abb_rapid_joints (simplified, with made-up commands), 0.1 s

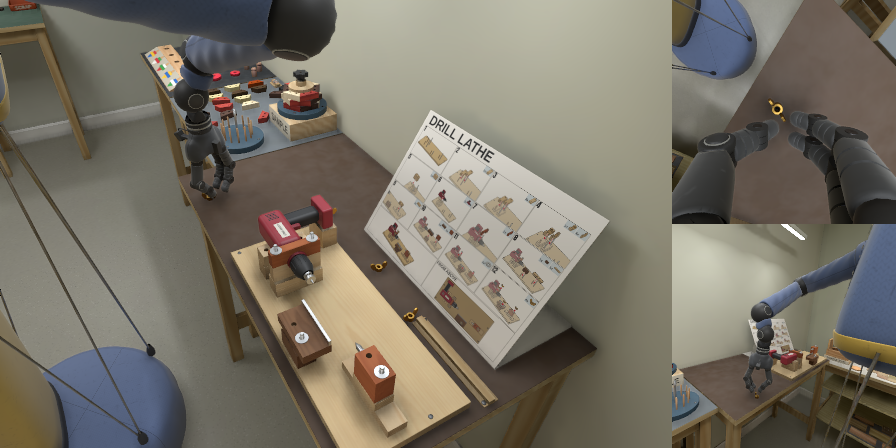R joints 77 27 -115 118 -65 -29 150, 525 -54 41, 7 3 -100, 88 47 8, 13, tips 0 -18 177, 15 17 178, -15 17 178. Torso joints 937. Base. Camera 244 -1098 749, 41 66 -63, 85 -53 0
MoveAbsJ [76.8,26.5,-115.5,117.9,-64.9,-28.9,149.8], v10, fine, tool0;
g_MoveTo 12.6;
Set_thumb [0.0,-18.3,176.5];
Set_index [15.2,17.0,177.9];
Set_middle [-15.2,16.7,178.1];
Set_torso [937.4];
Set_base [0.0,0.0,0.0];

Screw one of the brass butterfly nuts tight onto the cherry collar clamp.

MoveAbsJ [75.6,26.5,-115.7,116.7,-64.0,-29.7,148.5], v100, fine, tool0;
g_MoveTo 13.1;
Set_thumb [0.0,-18.7,176.7];
Set_index [15.2,17.0,178.2];
Set_middle [-15.2,16.7,178.6];
